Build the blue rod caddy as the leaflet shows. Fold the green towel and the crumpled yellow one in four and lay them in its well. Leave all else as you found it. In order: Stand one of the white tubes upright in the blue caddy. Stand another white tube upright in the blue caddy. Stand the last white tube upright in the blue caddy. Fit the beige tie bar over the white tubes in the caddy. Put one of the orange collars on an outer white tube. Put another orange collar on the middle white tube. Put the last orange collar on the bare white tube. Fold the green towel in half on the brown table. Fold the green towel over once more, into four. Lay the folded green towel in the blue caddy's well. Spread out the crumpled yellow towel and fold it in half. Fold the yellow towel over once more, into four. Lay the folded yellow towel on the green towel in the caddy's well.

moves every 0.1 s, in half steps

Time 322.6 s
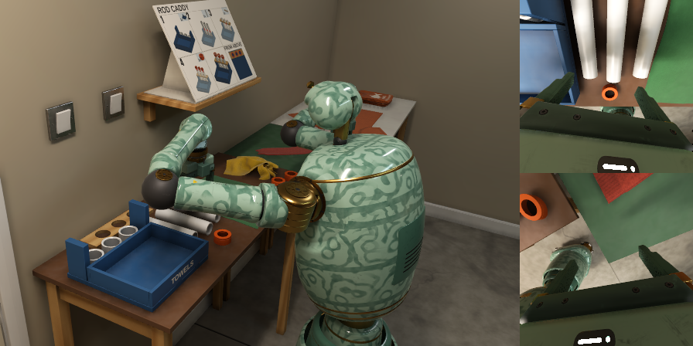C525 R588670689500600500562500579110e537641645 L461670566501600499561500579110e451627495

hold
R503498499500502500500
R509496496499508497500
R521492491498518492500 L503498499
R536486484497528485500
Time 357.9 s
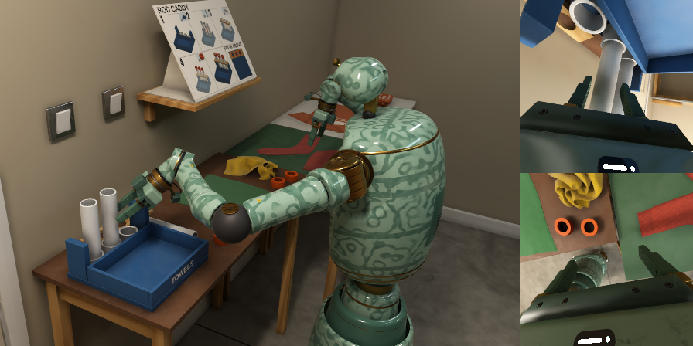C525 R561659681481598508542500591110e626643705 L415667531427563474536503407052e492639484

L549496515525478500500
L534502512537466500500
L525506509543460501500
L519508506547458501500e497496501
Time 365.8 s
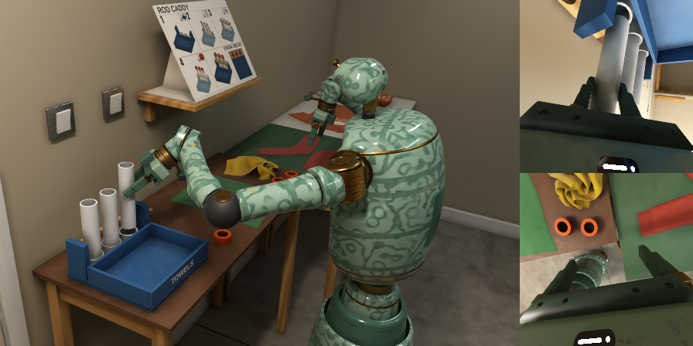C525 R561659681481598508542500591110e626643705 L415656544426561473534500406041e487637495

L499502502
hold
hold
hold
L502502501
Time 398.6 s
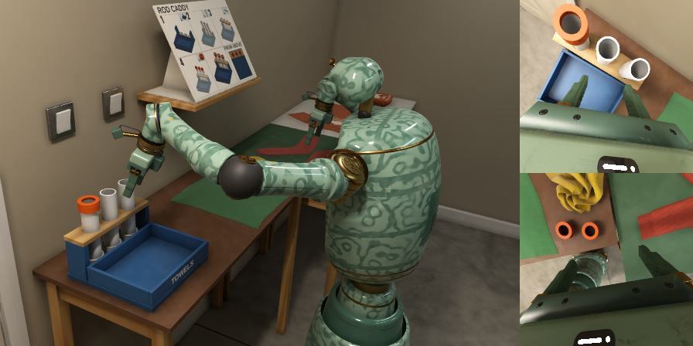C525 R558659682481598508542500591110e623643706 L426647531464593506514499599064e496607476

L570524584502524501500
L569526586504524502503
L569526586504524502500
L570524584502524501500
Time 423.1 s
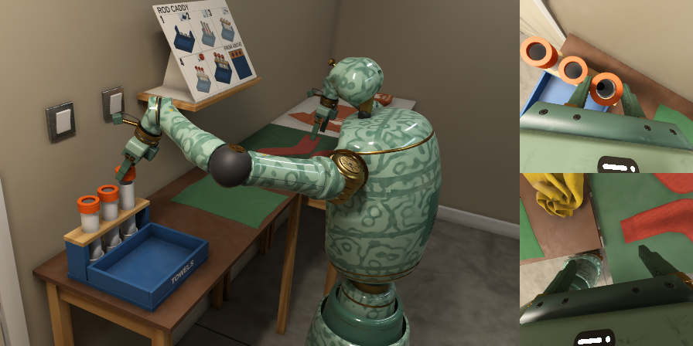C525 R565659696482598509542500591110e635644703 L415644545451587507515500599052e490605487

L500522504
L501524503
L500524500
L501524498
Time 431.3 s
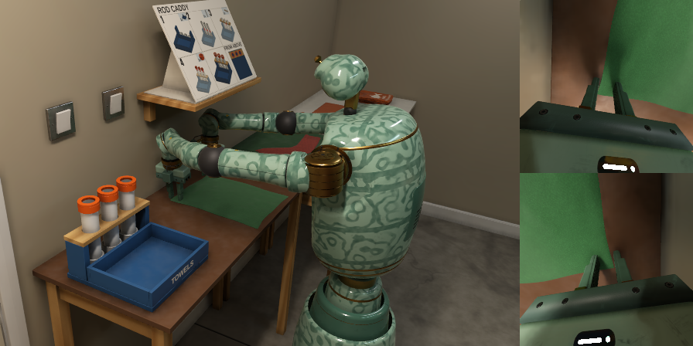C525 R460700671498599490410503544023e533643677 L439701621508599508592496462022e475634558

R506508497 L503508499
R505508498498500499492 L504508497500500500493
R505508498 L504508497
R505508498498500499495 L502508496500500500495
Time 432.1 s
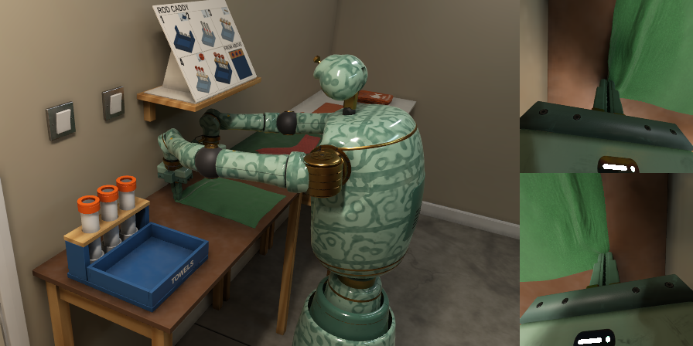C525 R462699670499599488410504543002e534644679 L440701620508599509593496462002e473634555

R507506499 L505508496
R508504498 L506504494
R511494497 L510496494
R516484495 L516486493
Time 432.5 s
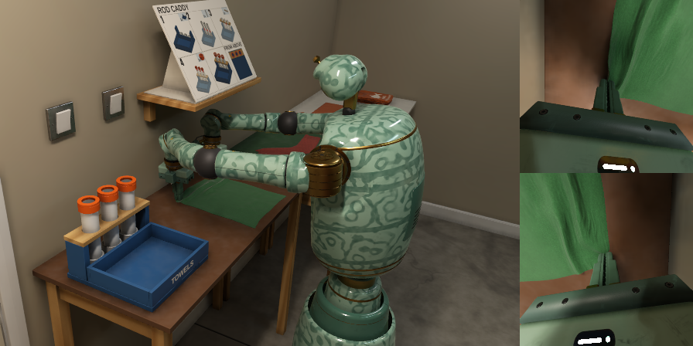C525 R463699669499599488410505543002e536644681 L441701620508599508593496462002e473633553

R523474492 L519474490
R524470490 L522468489
R516480493 L516478493
R505492498
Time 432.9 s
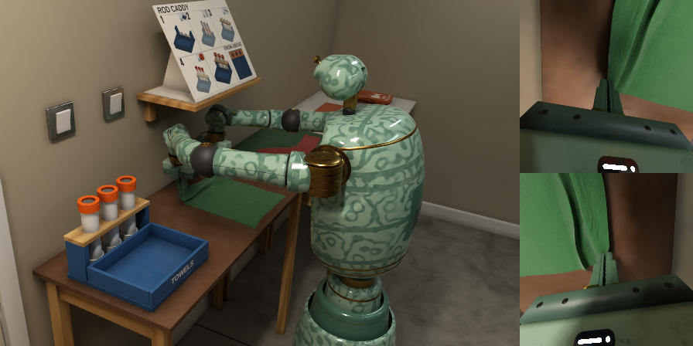C525 R467694667499599488410504544002e539643685 L445695618508599508593496462002e471630548

hold
hold
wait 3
R501498498 L501500498
hold
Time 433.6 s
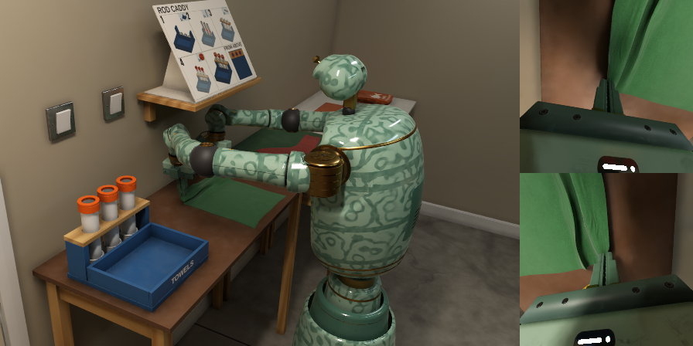C525 R467694667500599488410505544002e539643685 L445696618508599508592495462002e471630548

hold
hold
R514496496502500501500 L512496495e497488489
R527494488 L525492488501502503500
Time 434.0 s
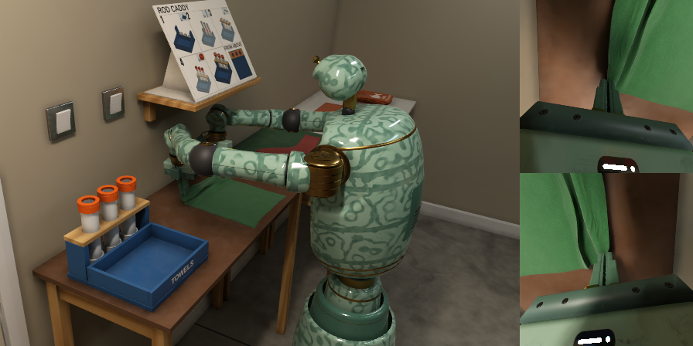C525 R469694667499599489410504544002e540643686 L447695617508599508592496462002e471629548

R547488478503502504500 L542484477
R562484470503504504500 L559478471501502503500
R574482465503502504500 L569474465501502503500
R577478464501502503500 L572474464502502501500
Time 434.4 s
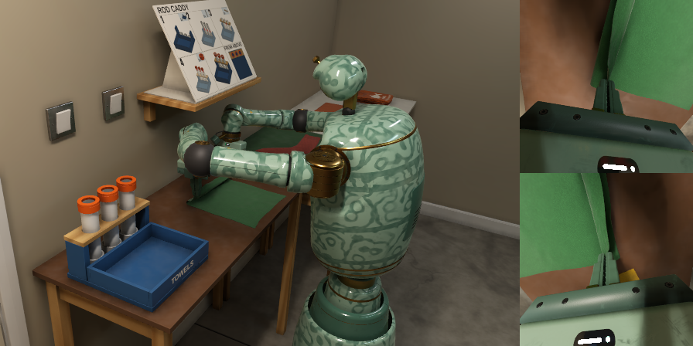C525 R482690660495599491411500545002e548645694 L459691611505599510592499461002e469624537

R578474463500502500500 L572472464500504500500
R578472463501502498500 L572472464
R578480463499502497500 L570478463498502499500
R577490464498502495500 L570490463497502496500
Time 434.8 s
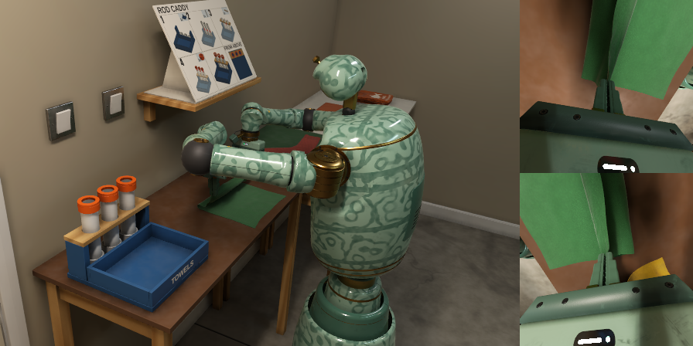C525 R498686652495599491412500547002e556646700 L475686603505599510591499459002e468619528

R577506464497502494500 L572506464497504494500
R577520464497504494500e529532505 L571520466495504493500
R575526464498504492500 L568526467495502493500
R568526467496502491500 L563526468497502494500
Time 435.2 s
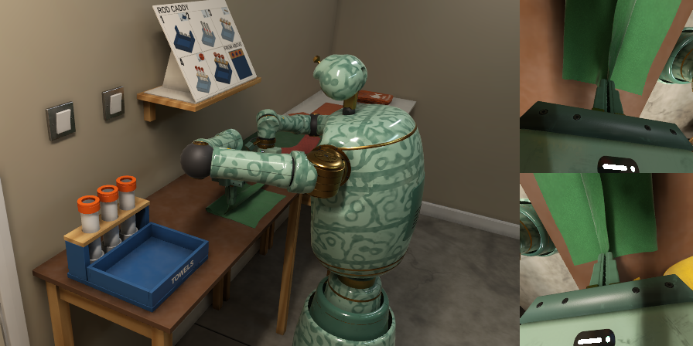C525 R514690644499599489413504549002e562651702 L490690596510599507590494457002e468619524

R553520474 L548522474496502495500
R534512484497500496500 L532514483497502496500
R517506494499500497500 L516506493
R506502497
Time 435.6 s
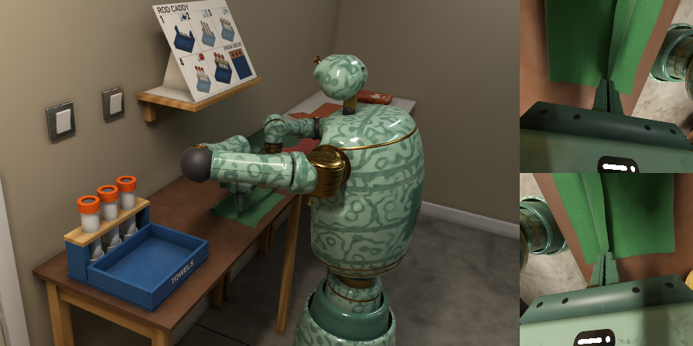C525 R520692641501599487413507549002e566655702 L496693593513599506590491457002e468621522

hold
hold
hold
R506502497 L507504495499500502500
R513506493502498501500 L517508489501498503500
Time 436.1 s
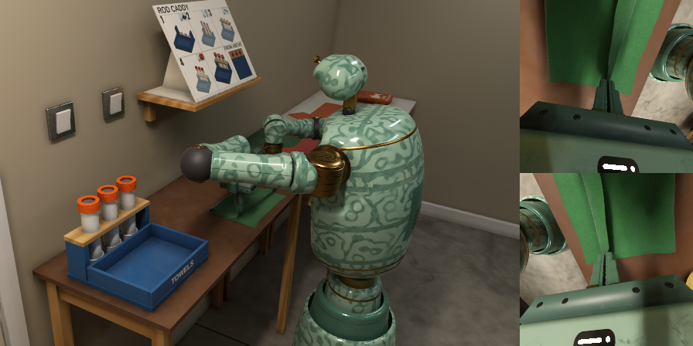C525 R521693641501599487413507549002e565655702 L496693593512599506590491457002e468621523

R523510487503496504500 L530512482502496505500
R528512481502494505500 L539516476502494508500e500498496
R532514479502494505500 L542520473504494509500e501502498
R533514482504494505500 L541520475503494506500
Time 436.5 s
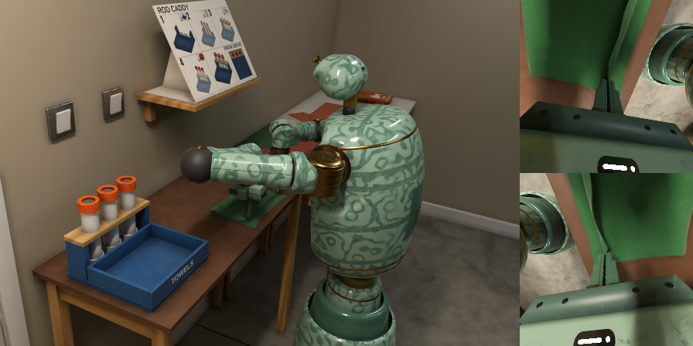C525 R526695637498599488411504546002e567657702 L504697589507599508592497460002e468622522

R526510487503494504500 L532516479502496505500
R517508489502496501524 L521510486503496504524
R510504494 L514504492
R509500496500500500505 L510500494500500500505
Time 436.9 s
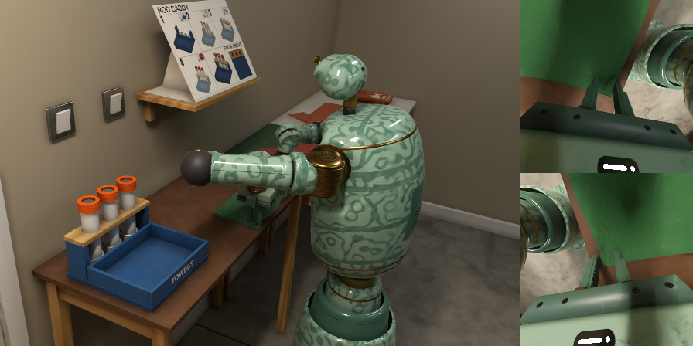C525 R530697635497599490410501543026e568659701 L509699585504599510593500463026e468624522

R515498494498500499500 L513498493498500499500
R520496493497500496508 L520494493497500496509
R525482488498498495500 L525480491497500494500
R525468488498496495503 L529464493497498494504
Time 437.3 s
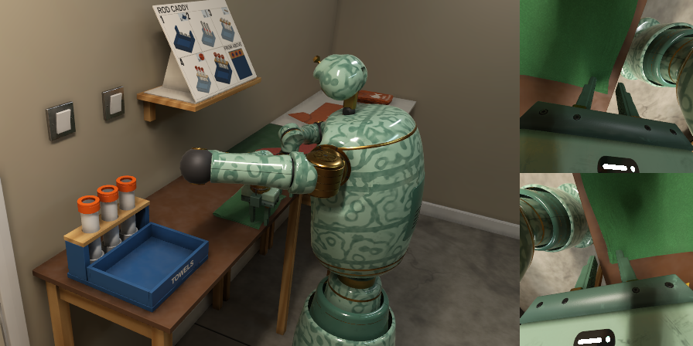C525 R534696633499599489410504543035e568659701 L513697584506599509593497463036e468622522

R509460496497486496500 L526454507499486497500
R490462506498472499500 L520456529500474500505
R472476514499456502500 L517474553499458502500
R459492521498444504505 L515490568500446504504
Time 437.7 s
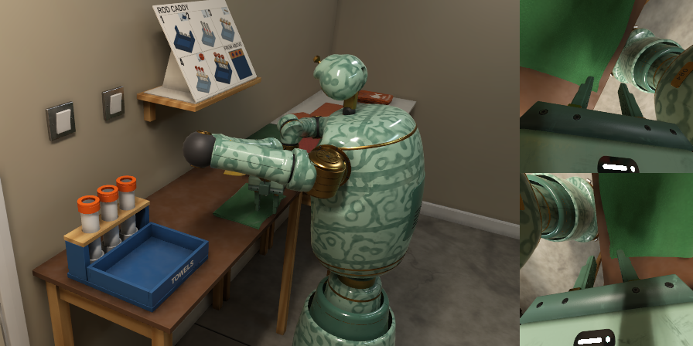C525 R533689634502599488403505524038e565653702 L517689590505599509598497482045e469613532

R455502523497440505500 L514500574500442504500
R453504524497438505500 L515502577501440503505
R453502524497438505500 L515502577503440504500
R453502524497438505503 L516502575502440505500
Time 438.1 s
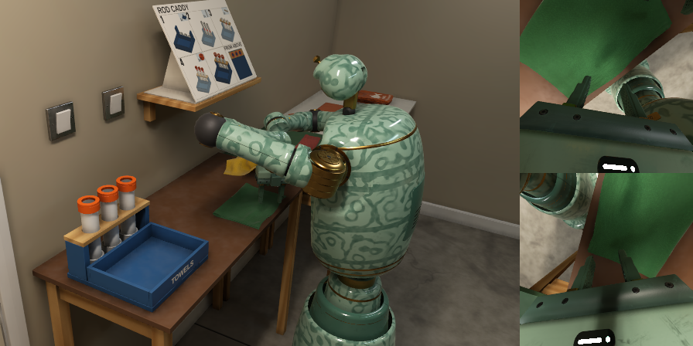C525 R522689639505599488403502478043e562647703 L520690606497600509597501526054e474608553

R453502522497438505500 L516502575502440505500
R453502522499436506500 L516502575503440504500
R453502524498436508500 L516502575503438504500
R453502524497438505500 L517502573503440504500
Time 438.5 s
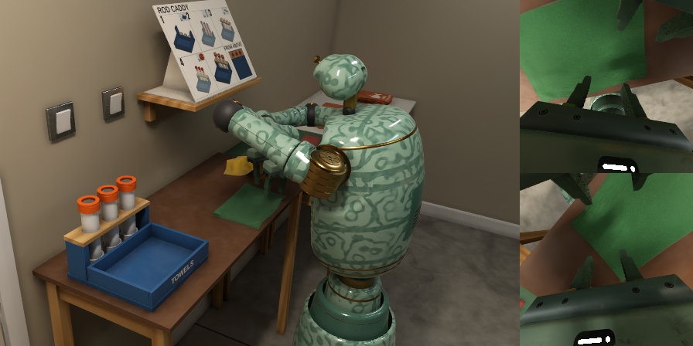C525 R512690645507599490424499435046e558641702 L523690622490599506575504566054e485603571

R453502522497440505500 L516500570502442505500
R457502520499446506500 L514500565501448503500
R469500515499458506500 L510500549501460503500e538506539
R481500510500472504500 L508502532501474503500
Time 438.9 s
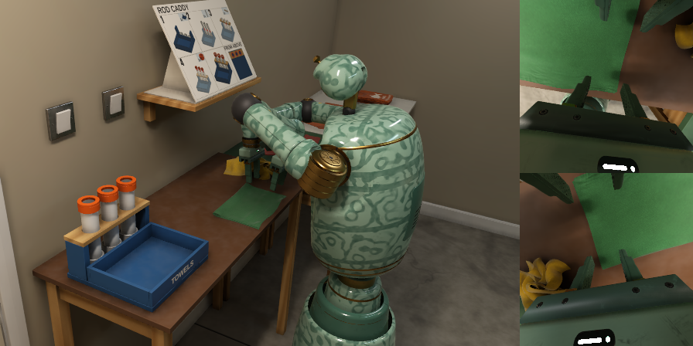C525 R503690649508599491455496411046e554636701 L526691636485599500545506589054e497603584

R491500504499486502500 L504500514502488501500
hold
hold
hold
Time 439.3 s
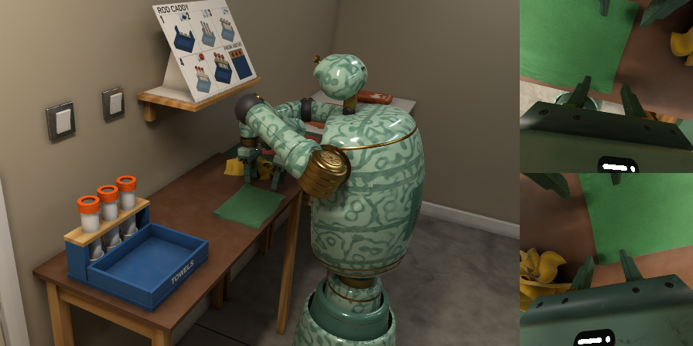C525 R502691650508599492461495408046e553636700 L527691638485599500540506592054e498603585

hold
R502512501 L501514498500502500500
R504526502500498500500 L502528496500504500500
R505536503 L503540495500504500500e491536504
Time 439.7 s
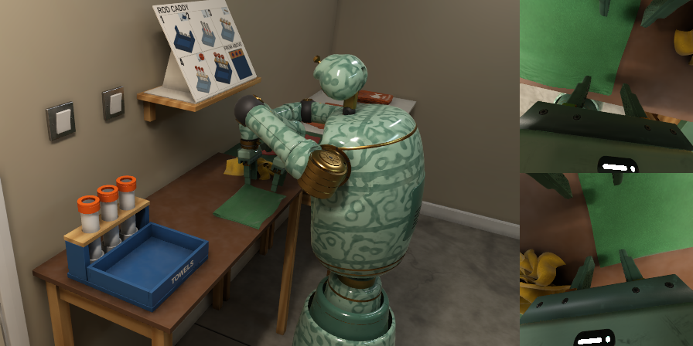C525 R502693650508599492461495408046e554637700 L527694638485599500541506591054e498605585

R505540503500498500500 L503546495500504500500e485554503
R504528502 L502536496e487548502
R502516501 L501520498e493530501
L499512497e497516501
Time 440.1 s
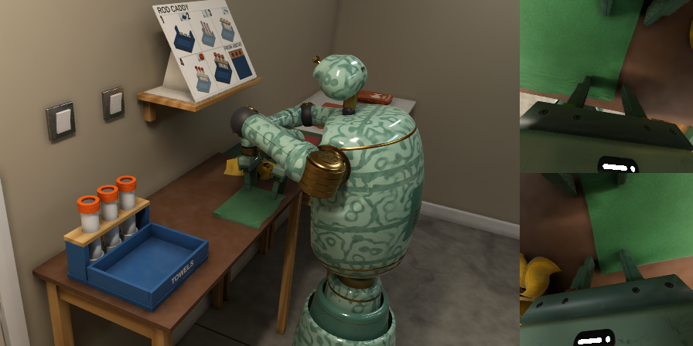C525 R503700651508599492462495408046e554640700 L527700637485599501543505590054e495614585

Le501510503
hold
hold
R499504497500500500489 L498510495496500503487
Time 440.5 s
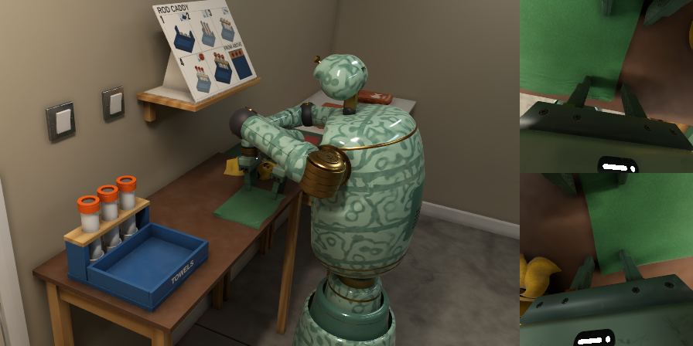C525 R503700651508599492462496408046e554640700 L527700637486599502543504590054e494614585

R498506495500500500477 L496510491496500503474
R497506489 L495510488
R497506489500500500490 L493510487497500501490
R498506492500500500490 L493510487497500501490
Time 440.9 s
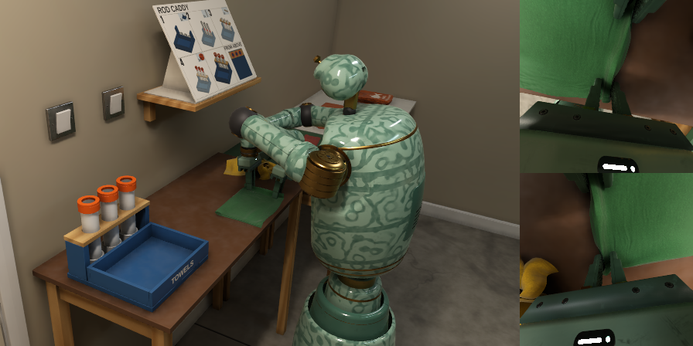C525 R502700649508599492462496408014e553641699 L527700636485599501543505590018e494613584

R498506492500500500493 L494510490498500499491
R498506492499500497493 L495510488498500499491
R498508492 L495510488500500500495
R497508494500500500500 L495510488
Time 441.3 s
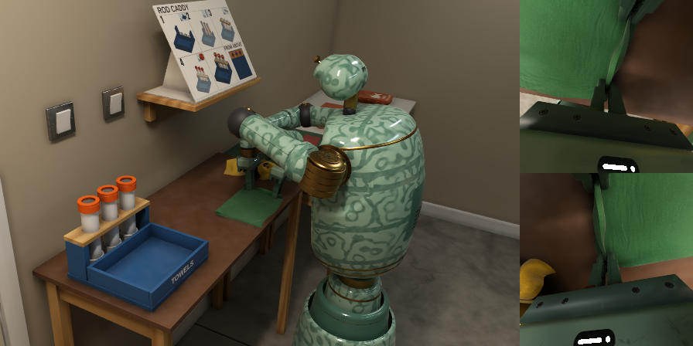C525 R502700648508599492462496408006e552641699 L526700634485599501543505590007e493613583

R498506492 L495510488
R497504494500500500490 L496508491
R497500496 L497504494
R499488497 L497490494
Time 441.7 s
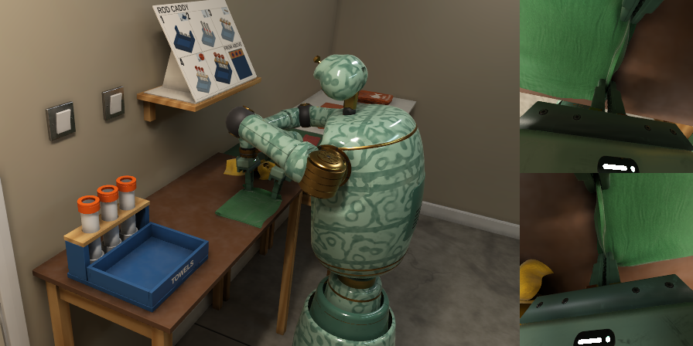C525 R501699647508599492462496408003e552641698 L525700633485599501543505590007e492613582

R497472496 L497474494
R498454495 L498454495500500500490
R499444493 L500444496
R498448495 L498448495
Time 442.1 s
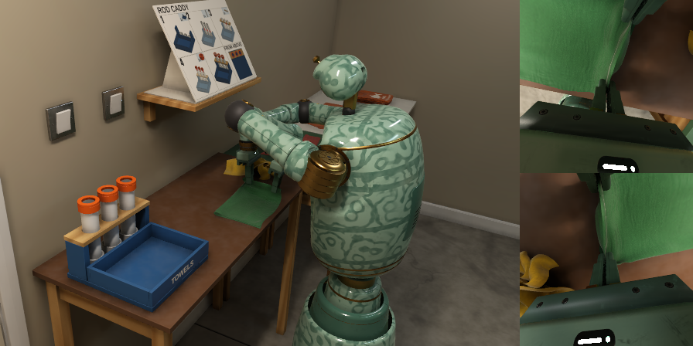C525 R501691646508599492462495408003e550636698 L524692632485599501543505590005e491606580

R500462496 L500462496
R499480497 L501480498
R500492500
hold
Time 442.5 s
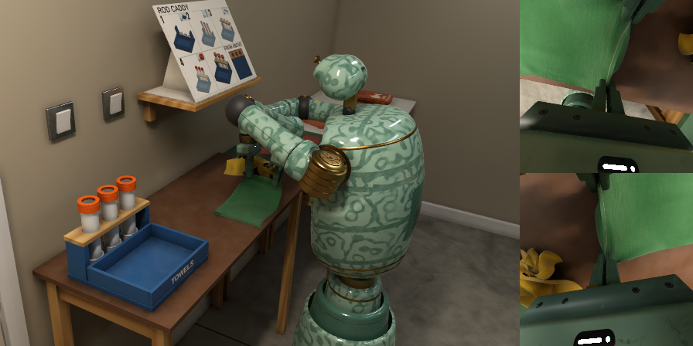C525 R501686645508599492462495408003e550633698 L524687631485599501543505590005e491603579

hold
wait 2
R497500501 L497498501 B499500500
R492500502 L492498502 B496500500
R488500505 L488500505 B493500500
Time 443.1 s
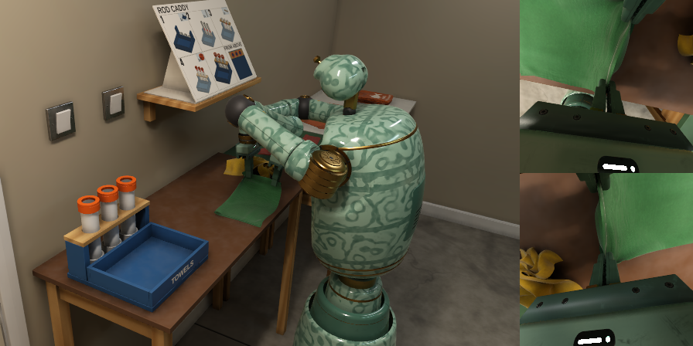C525 R500686646508599492462495408003e550633698 L524687631485599501543505590005e492603578

R484498507 L484500507 B490500500
R479498509 L479498509 B488500500
R476500510 L476498510 B487500500
R478500511 L479500509 B487500500
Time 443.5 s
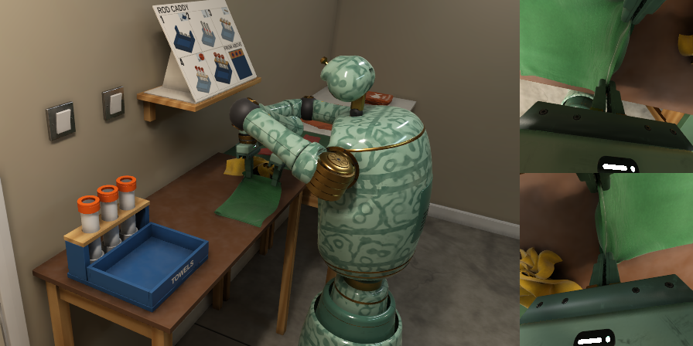C525 R500686645508599492462495408003e553632694 L524687631485599501543506590005e495604575

R481500510 L481500510 B488500500
R484498507 L484498507 B491500500
R488498505 L490498506 B494500500
L495500502
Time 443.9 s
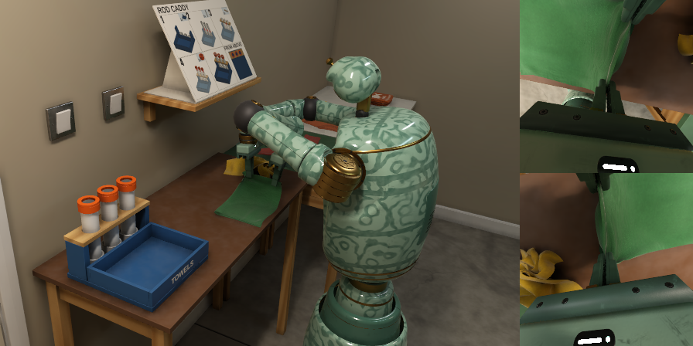C525 R500686645508599492462496408003e555631691 L524687631485599501543505590005e498605573

hold
hold
hold
hold
R492494493505500507500 L499492493505500507500
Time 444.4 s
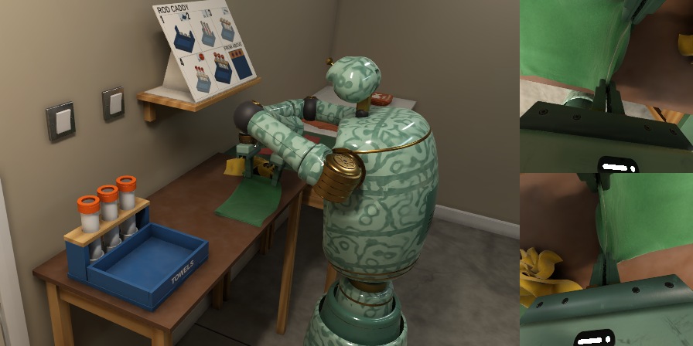C525 R500686646508599492462496408003e555631691 L524687631485599501543505590005e498605573

R482488488512500516500 L495482484512500516500
R471476475520498527500 L490470469518498526500
R460468464523496533500 L487460457522496530500
R457460454521496532500 L487454445519496528500
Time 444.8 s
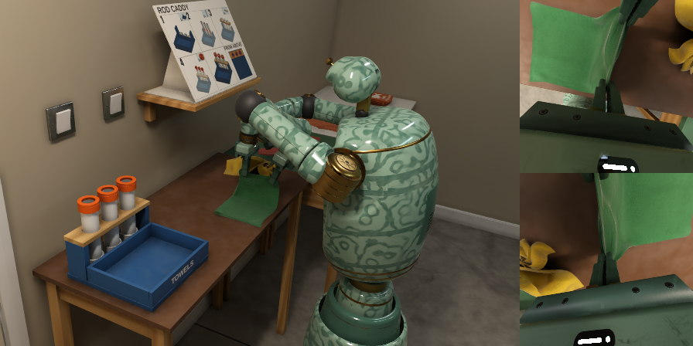C525 R495681640492600503464500407003e551628688 L521681626467594514541501591005e499595568

R459460446515496527500 L487456436512496520500
R459472438511496517500 L484470430506494510500
R458490436506496510500 L483486427502494501500
R459512434502496501500 L483508427498494495500e466500445
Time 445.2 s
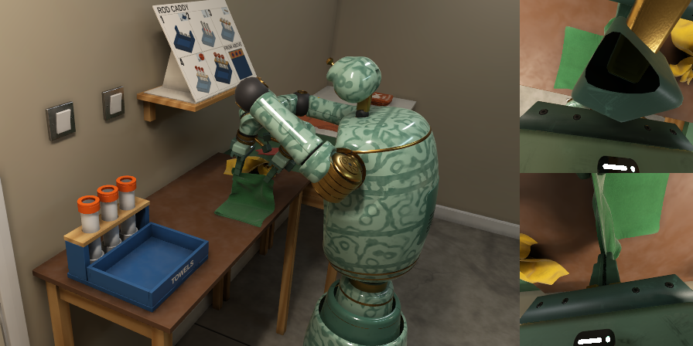C525 R489675626482598510466503406003e542623677 L515675613457588519538499593005e498585558

R462530436498494495500 L484528430495494488500
R465546440496494491500 L485544432492494482500
R470554442493496487500 L486552438489496478500
R474556443493496484500 L487556440490496476500
